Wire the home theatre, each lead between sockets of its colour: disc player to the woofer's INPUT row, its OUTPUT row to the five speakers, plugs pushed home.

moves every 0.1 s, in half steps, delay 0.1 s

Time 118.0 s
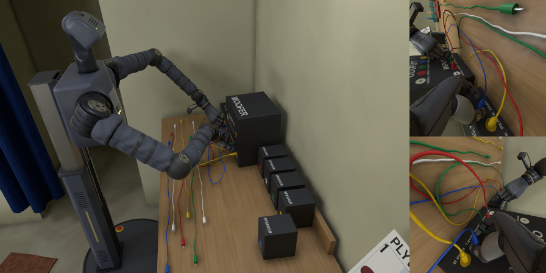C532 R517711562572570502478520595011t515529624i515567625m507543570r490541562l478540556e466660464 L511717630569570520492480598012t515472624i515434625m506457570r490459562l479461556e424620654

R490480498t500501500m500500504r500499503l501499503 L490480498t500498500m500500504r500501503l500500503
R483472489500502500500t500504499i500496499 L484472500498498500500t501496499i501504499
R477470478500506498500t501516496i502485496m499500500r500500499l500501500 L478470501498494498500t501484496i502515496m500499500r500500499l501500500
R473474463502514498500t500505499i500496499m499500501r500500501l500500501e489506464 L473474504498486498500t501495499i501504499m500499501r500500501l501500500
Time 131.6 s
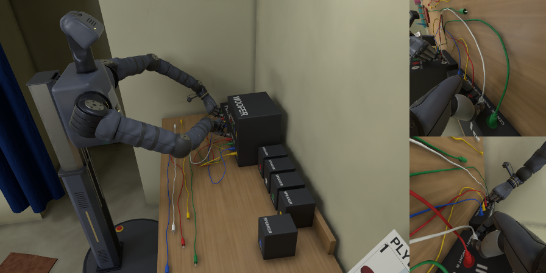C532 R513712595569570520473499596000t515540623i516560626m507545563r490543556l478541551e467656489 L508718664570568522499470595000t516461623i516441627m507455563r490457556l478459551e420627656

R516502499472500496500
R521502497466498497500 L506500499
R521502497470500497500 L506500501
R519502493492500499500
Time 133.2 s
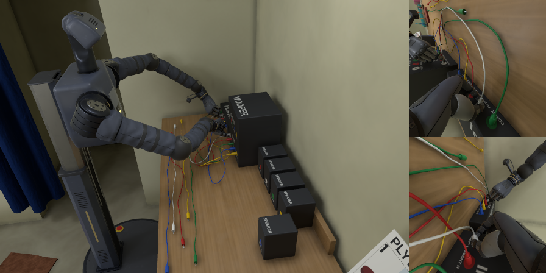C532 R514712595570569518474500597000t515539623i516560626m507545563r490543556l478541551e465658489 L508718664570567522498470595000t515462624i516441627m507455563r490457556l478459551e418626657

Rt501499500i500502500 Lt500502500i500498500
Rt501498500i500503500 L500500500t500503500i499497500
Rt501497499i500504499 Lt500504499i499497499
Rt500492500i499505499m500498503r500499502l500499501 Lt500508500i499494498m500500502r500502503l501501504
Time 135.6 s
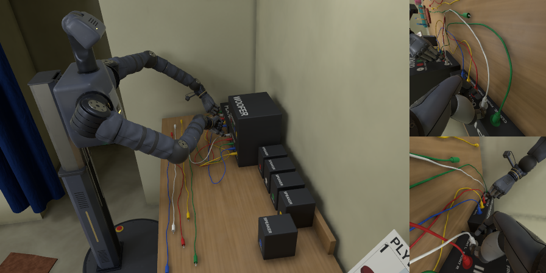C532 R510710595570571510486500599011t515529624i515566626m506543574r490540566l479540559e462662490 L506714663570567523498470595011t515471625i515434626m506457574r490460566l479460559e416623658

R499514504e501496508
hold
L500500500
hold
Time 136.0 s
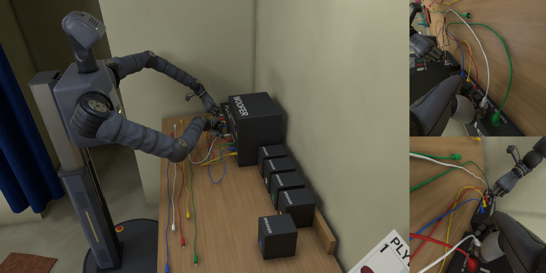C532 R510712595570571507490500599011t515529624i515566626m506543574r490540566l479540559e462662492 L506714663570567523498470595011t515471625i515434626m506457574r490460566l479460559e416623658

Rt500504501i500494500
hold
Rt500504500i501494500
Rt500506500i501494500
Rt500506500i501494500
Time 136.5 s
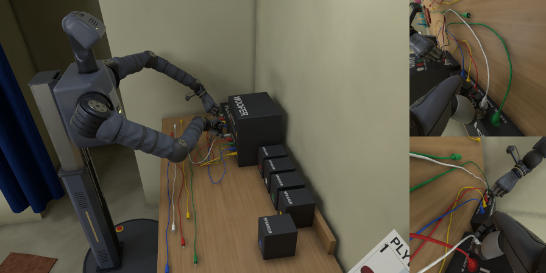C532 R510712595570571507490500599004t515532625i516560626m506543574r490540566l479540559e462662492 L506714663570567523498470595011t515471625i515434626m506457574r490460566l479460559e416623658

Rt500505500i501494500
Rt500506500i500495500
Rt501506498i501493498
Rt502516493i503483492m500500498r500500498l500500498
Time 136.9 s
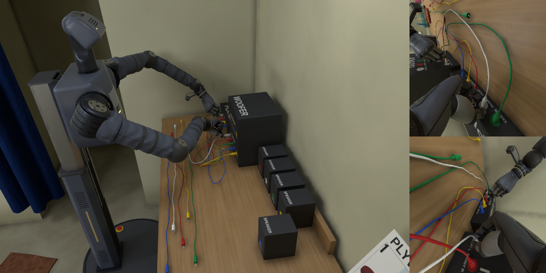C532 R510712595570571507490500599000t515537625i516555627m506543574r490540566l479540559e462662492 L506714663570567523498470595011t515471625i515434626m506457574r490460566l479460559e416623658

Rt503530487i506470486m500500497r500500497
R504500501t504532486i506469484m500500497l501500497
R508500501m500500497r500500497e508488503
R520500499500498500500t504533484i506467482m500500497r500500497l501500498e518476503
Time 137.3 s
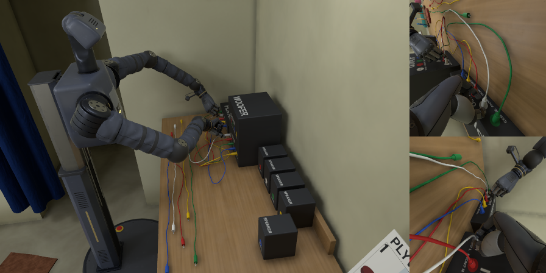C532 R510713595570571507490500599000t515539624i517552626m506543571r490540563l479540557e462662492 L506714663570567523498470595011t515471625i515434626m506457574r490460566l479460559e416623658

R533502495500496500500t504534483i507467481m500500497l500500498e520470501
R542502490500494500500m500500497r500500497l500500498
R546504489m500500497l500500498
R538502490
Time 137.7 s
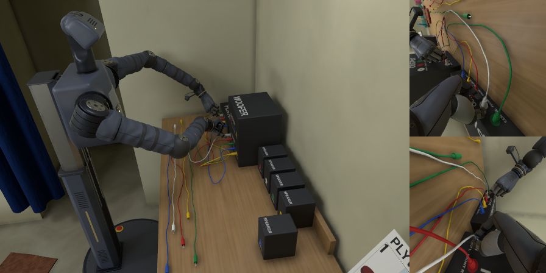C532 R511713596569572510486499599000t516539624i517551626m506543568r491540560l479540554e465658492 L506714663571567523498470595011t515471625i515434626m506457574r490460566l479460559e415623658

R519496495499508496500t501529485i506470483m500500497r499501498l500501498
R509490495499510496500t497523488i505474486m500500499l500500499 L505500497
R509490495t494507496i502490495m500500503r500500502l500500502
Rt492489501i499509500m500500508r500499504l500499503
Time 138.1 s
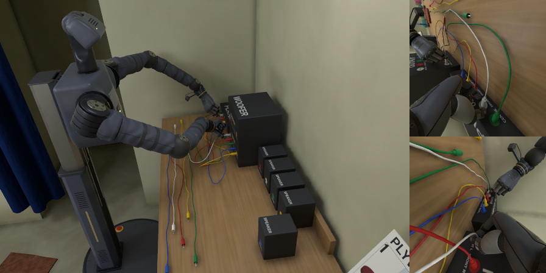C532 R512714596570571508489500599000t523546622i517549625m506543564r490541558l479540552e464659493 L506714663570567522498470595011t515471625i515434626m506457574r490460566l479460559e416623658

R510490498t492483502i498515500m500500509l500499507 L498500500
Ri497516500r500500502
Ri497516500r500500502
Ri498509499r500500502 L500500500
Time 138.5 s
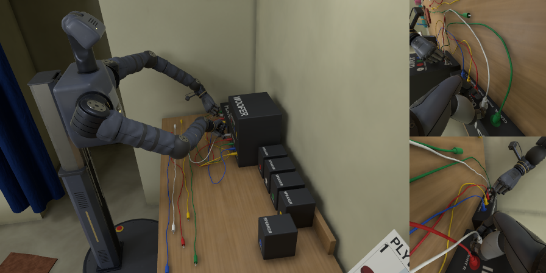C532 R513713595570571507490501599006t516532624i516562625m506543574r490540562l478539558e464658493 L506714663570567523498470595011t515471625i515434626m506457574r490460566l479460559e416623658

Ri499501500r500500502
R491498503i500497501r500500502 L498498500
R479494505r500500502
R479488503r500500502
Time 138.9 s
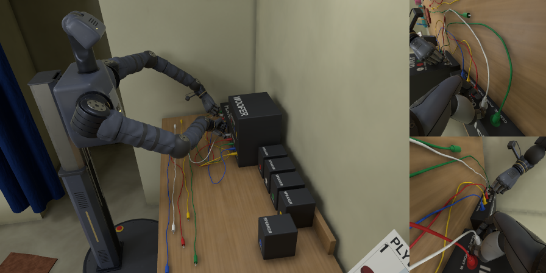C532 R513713595570571507490500599012t515529624i515569625m506543574r490540564l478539560e464658493 L506714663570567523498470595011t515471625i515434626m506457574r490460566l479460559e416623658

R490480496i500498500
R499474494
R501472492
R501478494
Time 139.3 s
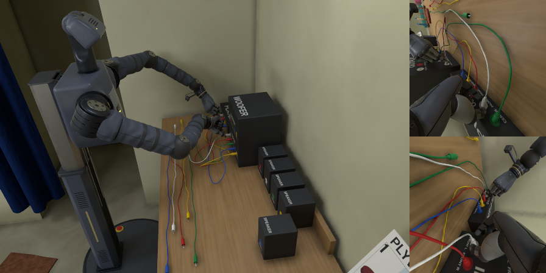C532 R510709595570571507490500599011t515528624i515566625m506543574r490540566l478539560e465658491 L506714663570567523498470595011t515471625i515434626m506457574r490460566l479460559e415623658

R500488498
hold
hold
hold
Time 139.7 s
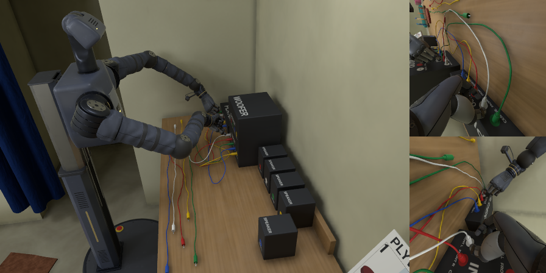C532 R511706595570571507490500599011t515528624i515566625m506543574r490540566l478539560e466657490 L506714663570567523498470595011t515471625i515434626m506457574r490460566l479460559e415623658

R501490482498500500500t500492500i500508500 L495486491498490500500t500496499i500504499
R500480464496500499500 L490474484496480497500t501489497i502511497m500500498r500499498l500500499
R502480438494500499500i500506500 L484472475495476495500t500496499i500505499m500499500r500499500l500501500
R502488419494500499500 L478480470495474495500t501490497i501509497m500500498r500500498l500500499
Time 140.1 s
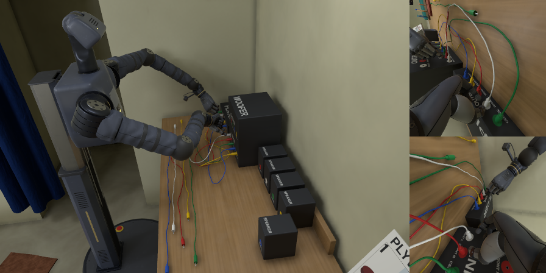C532 R511703590571571506490502599021t515522625i515572625m506543574r490540566l478539560e467656487 L505711662569567528489472595001t516465623i516441624m506456573r490460565l479460559e412620660

R505494404492500497500 L477486468497474495500t501485495i502514495m500500497r500500497l501500497
R504498395492500497500e509486404 L477490468497474495500t500502501i500499501m500500501r500500501l500500501
R503502391494500499500 L475494468495474495500t499510503i498491503
R503504389494500499500 L475496468495472495500m500500502r500500502l500500502
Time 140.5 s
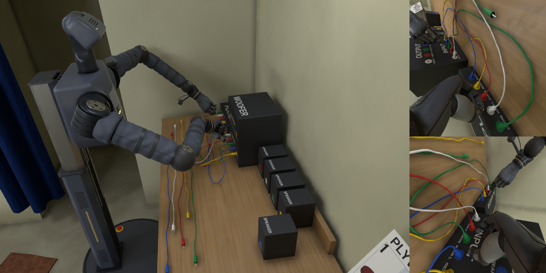C532 R512702568572569502490508599022t515521624i515573625m506543574r490540566l478539560e470654468 L500708655564566539469476592000t516461622i517445623m506456572r490460564l479461558e405617663

R505504389492500499500 L475498468497472495500m500500501r500500501
R505506391492500499500 L477498468497474495500
R505508391492500499500 L477498468497474495500
R505510391492500499500 L475500468497474495500
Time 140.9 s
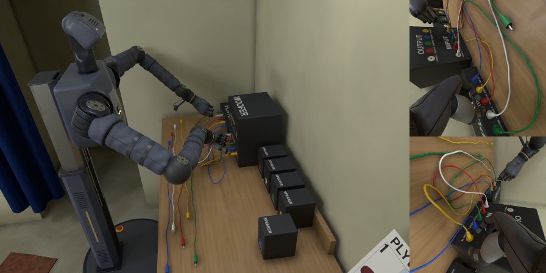C532 R512703544573568499489513599022t515521624i515573625m506543574r490540566l478539560e467651447 L494708649558565550450480584006t515469624i515439625m506456574r490460566l479461559e399617665

R505508391494500499500 L477500468495474495500
R505508389494502499500e468464420 L477500468495474495500
R507510390492502499500 L477502468497474495500
R507510392492500499500 L477502468497474495500
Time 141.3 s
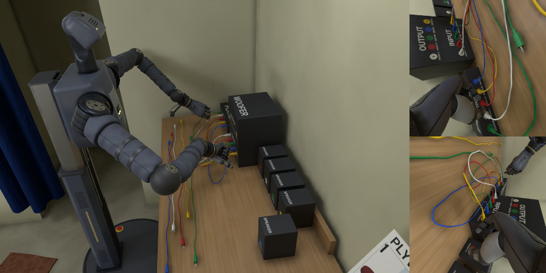C532 R513705520574568495490517598022t515521624i515573625m506543574r490540566l478539560e461645429 L488708642549565558434484573006t515469624i515439625m506456574r490460566l479461559e397620665

R507512392494500499500 L477504468497474495500
R507510392494500497500 L477504468497474495500
R507510392492500499500 L477504468497472495500
R507512392492500499500 L477504468495472495500
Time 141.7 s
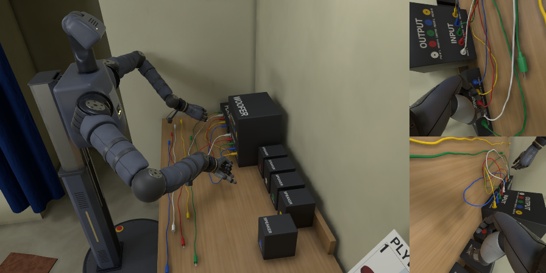C532 R515707497575566493490522597022t515521624i515573625m506543574r490540566l478539560e451637414 L483709636539565565420489559006t515469624i515439625m506456574r490460566l479461559e399624664

R507512390494500499500 L476506470495474495500
R507512392494500499500 L478506470497474495500
R507512392492500497500 L478506470497474495500
R508512394492500497500 L478506470497474495500
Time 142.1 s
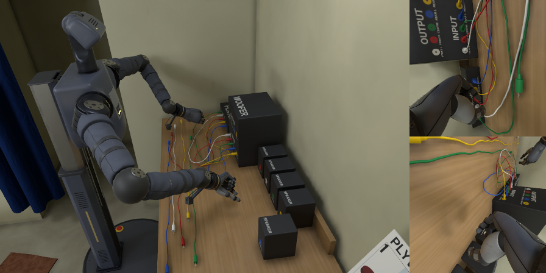C532 R516710473575565489490527596022t515521624i515573625m506543574r490540566l478539560e443628405 L477710629528566569410494542006t515469624i515439625m506456574r490460566l479461559e404629662

R510512400494500499500 L480506473497474495500
R508512408494500499500 L480508473496476497500
R510512412494500499500 L482508475496478497500
R509512416494500499500 L483508479498480498500
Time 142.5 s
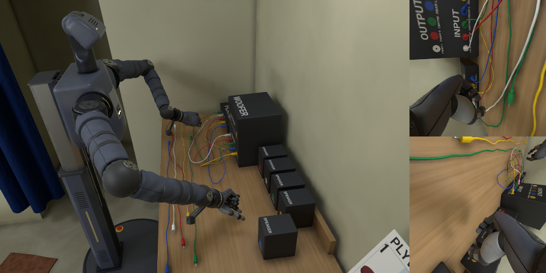C532 R518712452577563487490531594022t515521624i515573625m506543574r490540566l478539560e439619401 L473711623517568571403498525006t515469624i515439625m506456574r490460566l479461559e410635658

R511508417494500499500 L483508479498480498500
R509512416494500501500 L483510477497478495500
R509512416494502501500 L480514473497476495500
R513510429492502499500 L482518475497474495500
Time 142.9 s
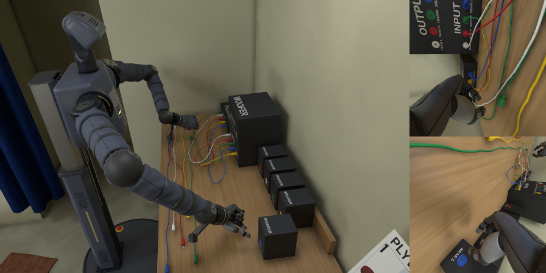C532 R521714434577562485490535593022t515521624i515573625m506543574r490540566l478539560e442612402 L468714618507569572400501509006t515469624i515439625m506456574r490460566l479461559e415641654

R516508452492500499500e498510500 L485522479497476495500
R512504478 L490516488498486498500e515520482
R505500493498500500500
hold
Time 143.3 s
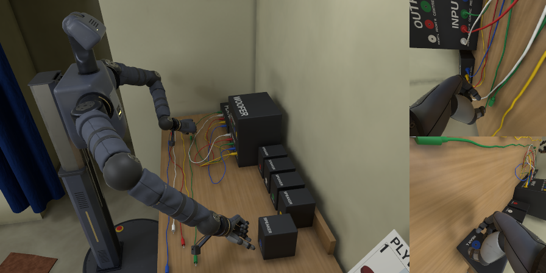C532 R523716425577561482491539592022t515521624i515573625m506543574r490540566l478539560e441614402 L465717615499570571400503495006t515469624i515439625m506456574r490460566l479461559e418648649

hold
R520500503
R540500504e526510518
R536500506
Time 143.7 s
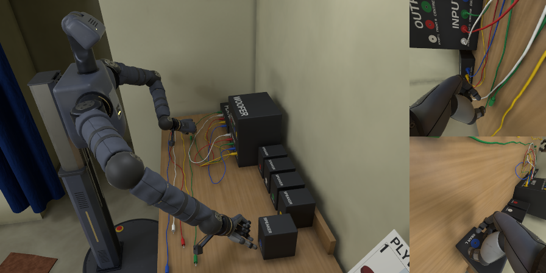C532 R526715425578561482491539592022t515521624i515573625m506543574r490540566l478539560e442614403 L465717614499570571400503496006t515469624i515439625m506456574r490460566l479461559e419648649

R522502501
R520500501
R526498502
R530498503t499500500e513512510
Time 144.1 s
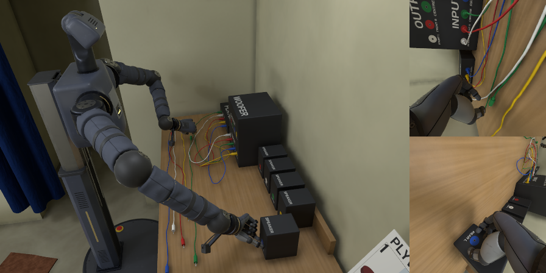C532 R531716425577561482491539592022t516521624i515573625m506543574r490540566l478539560e447616406 L465717614499570571400503496006t515469624i515439625m506456574r490460566l479461559e419647649

R532500503e516512513
R530500503e518510515
R530498503t498500500 L500500500
R530500503
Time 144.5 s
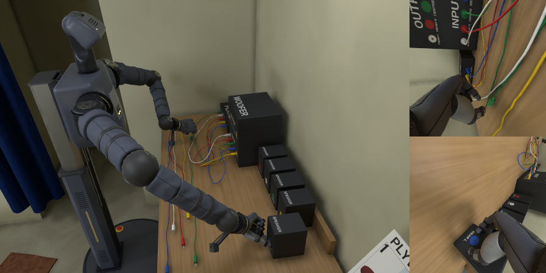C532 R538716426577561482491539592022t516521624i515573625m506543574r490540566l478539560e450618408 L465717615499570571400503496006t515469624i515439625m506456574r490460566l479461559e419648649

R532500503t498499500e514516514
R530500505
R528500502i499501500
R530500503
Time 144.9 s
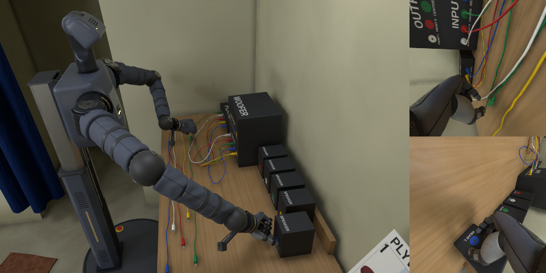C532 R544716427577561482491539592023t515520624i515573625m506543574r490540566l478539560e454620412 L465717615499570571400503496006t515469624i515439625m506456574r490460566l479461559e419648649

R530500503
R530500505
R530500503e513518518
R530500503e512526516
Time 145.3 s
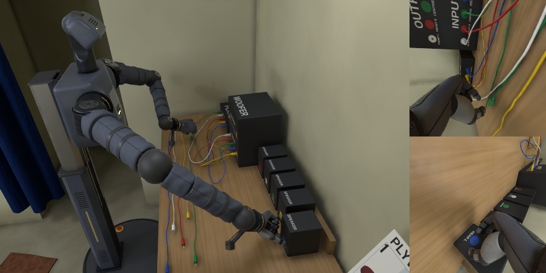C532 R550716427577561482491539592023t515520624i515573625m506543574r490540566l478539560e458622416 L465717615499570571400503496006t515469624i515439625m506456574r490460566l479461559e419648649

R528500502e511522518
R522500501e510516516
R516500502
R512500502
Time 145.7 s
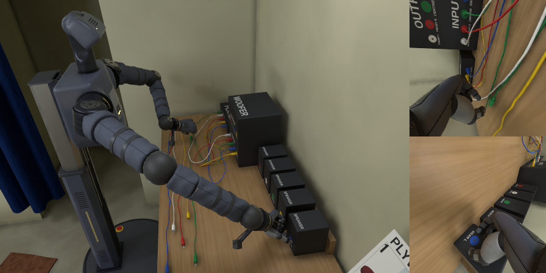C532 R556716428577561482491539592023t515520624i515574625m506543574r490540566l478539560e460627420 L465717615499570571400503496006t515469624i515439625m506456574r490460566l479461559e419648649

R508500501
Rt499500500i501500500
hold
R492500499
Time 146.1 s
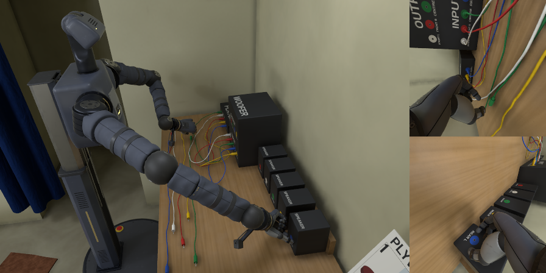C532 R556716428577561482491539592023t515520624i515574625m506543574r490540566l478539560e461628421 L465717614499570571400503496006t515469624i515439625m506456574r490460566l479461559e419648649

R476500496t499504500i500496500
R460494496502504500500t500511500i500489500
R452486495502510498500t501511498i500489498m500500499r500500499l500500499
R446484496505518497500t500502500i499498500m500501500r500501500l501500500
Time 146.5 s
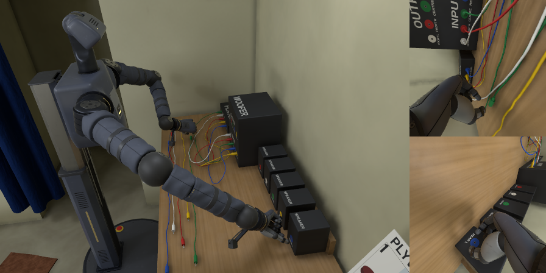C532 R551715427577561481493538592013t515527624i516567626m506543574r490540566l478539560e458625416 L465717615499570571400503496006t515469624i515439625m506456574r490460566l479461559e419648649

R443488499507524495500t501500500i499499500
R443492499509530495500t501511497i502489497m500500499r500500499l500500499
R443494499509534495500t500501500i500498500m500500501r500499500l500500501
R441496499509536495500t500504499i500496499m500499500r499500500l500501500
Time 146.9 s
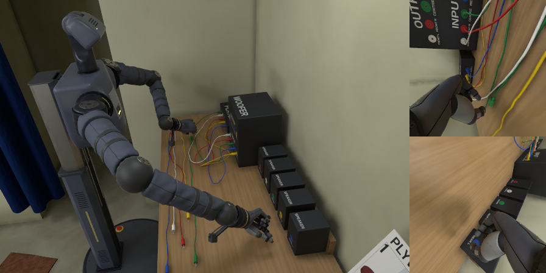C532 R539712426574559469513534593002t516534623i516559624m506544573r490540565l479539559e447620406 L465717615499570571400503496006t515469624i515439625m506456574r490460566l479461559e419648649

R441498499509536493500t501511496i502489496m500500498r500501498l500501498
R444498497509536493500t500500501i500499500m499500500r500501500l500500499
R444496495509536493500t501508498i501493498m500500498r500500499l500500499
R446496498509536493500t499495502i498505502m500500501r500499501l500499501
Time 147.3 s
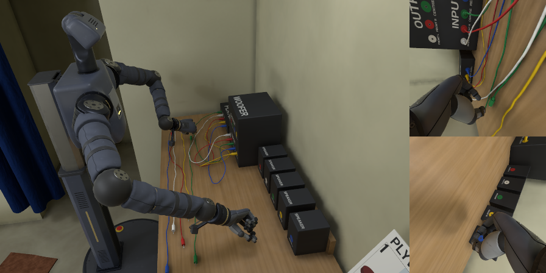C532 R526712425566559453539526588000t516538622i517555623m506543573r490541565l478539558e433624399 L465717614499570571400503496006t515469624i515439625m506456574r490460566l479461559e419648649

R446498498509536493500t499494502i498507502m500500501r500500501
R446498498509536493500
R446500498509536495500r500500501l501500501
R446502498509536495500i500502501
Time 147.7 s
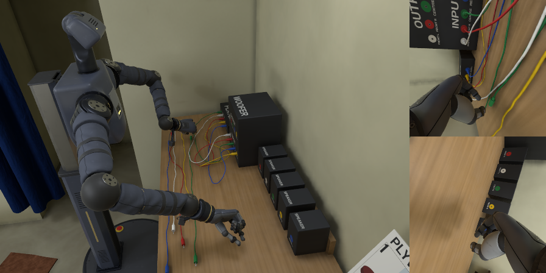C532 R513711424554560441562518576004t515533624i516561625m506543574r490540566l478539559e426624396 L465717615499570571400503496006t515469624i515439625m506456574r490460566l479461559e419648649

R444502497509538495500t500499500
R444502497509536493500
R446502498509536493500
R446504496509536495500
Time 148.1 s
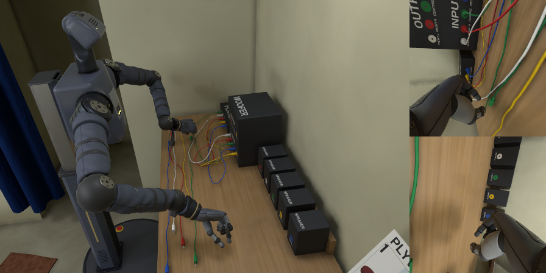C532 R501712423540562433581510557006t515532624i516562626m506543574r490540566l479539560e424625395 L465717615499570571400503496006t515469624i515439625m506456574r490460566l479461559e419648649

R446506496509536495500
R446506496509538495500
R446506498509538495500
R446508498509536495500
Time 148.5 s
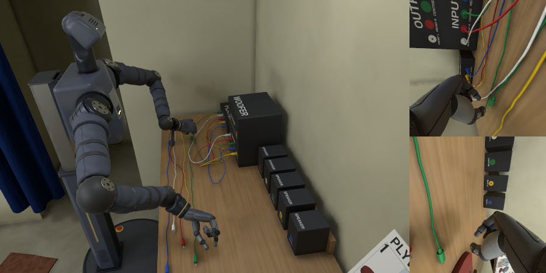C532 R488713422523566429594503533006t515531624i516562626m506543574r490540566l479539560e423626395 L465717615499570571400503496006t515469624i515439625m506456574r490460566l479461559e419648649

R448512496509536495500e508510503
R456518495507530495500e513512506
R466520497505524497500
R480514497502514498500
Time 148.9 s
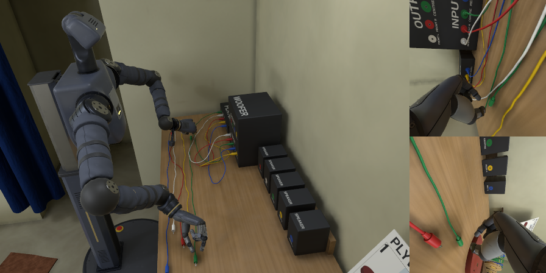C532 R477716422509570429599498510006t515531624i516562626m506543574r490540566l479539560e425629396 L465717615499570571400503496006t515469624i515439625m506456574r490460566l479461559e419648649

hold
hold
hold
R502518500 L500518500500498500500
R504534501500502500500 L500534500
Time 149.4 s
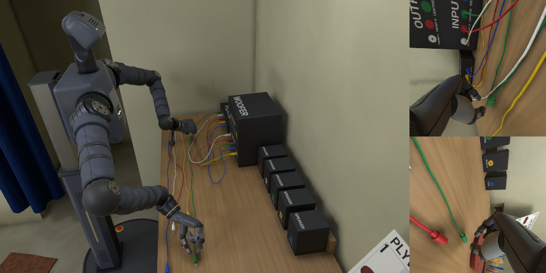C532 R476717421506571429600497506006t515531624i516562626m506543574r490540566l479539560e425630397 L465717615499570571400503496006t515469624i515439625m506456574r490460566l479461559e419648649

R502538500 L500538500
R500530500 L500530500
R498520500 L500522500
R500512500 L500512500
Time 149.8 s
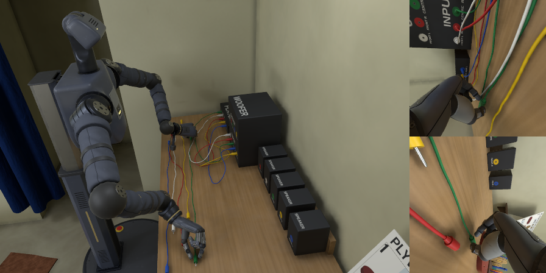C532 R476724421505571429600497505006t515531624i516562626m506543574r490540566l479539560e428635399 L465724615498570571400503495006t515469624i515439625m506456574r490460566l479461559e419651647

R500506500 L498508500
Li500499500
hold
Rt502504500i501496500 Lt501496500i500502500
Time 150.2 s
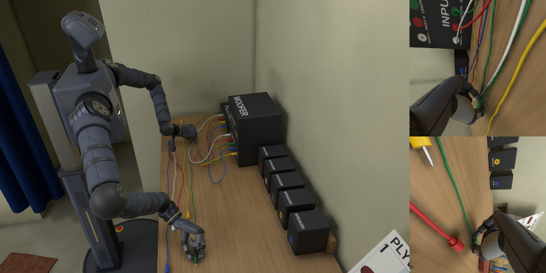C532 R476725421506570429600496505006t513531624i515562626m506543574r490540566l479539560e428636399 L465725615499570571400504495006t514469624i515438625m506456574r490460566l479461559e419652646

Rt502505500i501495500
Ri501494500 Lt501495500i500503500
Rt501505500i501493499 Lt501495500i501504500
Rt501500500i501492499 Li501504500
Rt501505499i501492498r500500499 Lt501498499i500503499
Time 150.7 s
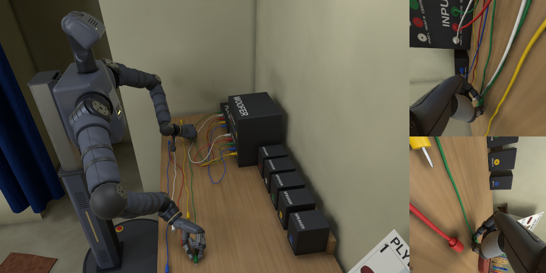C532 R476725422506570429600496505002t514535625i515560627m506543574r490540566l479539560e428636399 L465725614499570571400504495002t514465625i515439626m506456574r490460566l479461559e419652646

Rt502510496i502487495m500500497r500500497l500500498 Lt502491497i502509497m500500498r500500499l500500499
Rt503515495i503483493 Lt502486495i502514495m500500497r500500497l500500497
Rm500500497r500500497l501500497 L498504500t503484495i503515495m500500497l501500497
R498494500500498502500t502513496m500500497r500500497l501501497 L498494500500502502500m500500497r500500497
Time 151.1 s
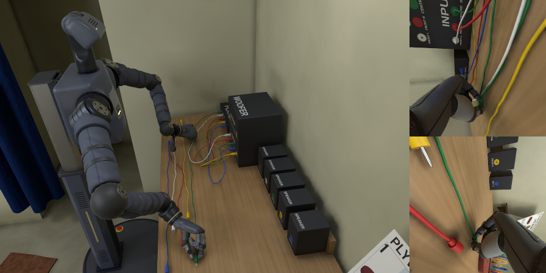C532 R476725421506570429600496505000t514536624i516559626m506544572r490540564l479539558e428636399 L465725615499570571400504495000t514464624i516441625m506456573r490460565l478461558e419652646

R501482504499494504500i503483494m500500497r500500497 L500480498500506502500m500500497r500500497l501499498
R514466516500486502500t501512496i502486495m500500497r500500497l500500498 L503460494502514502500t502487496i501513496m500500497l501500498e501470516
R521458532498478502500t501507498i501491497m500500497r500500497l500500498 L502446490501522504500t501492498i500508498m500500497r500500497l500500498
R526460541495470503500i501492498m500500497l500500498 L504442484503530505500t501493498i500507498m500500497r500500497l500500498
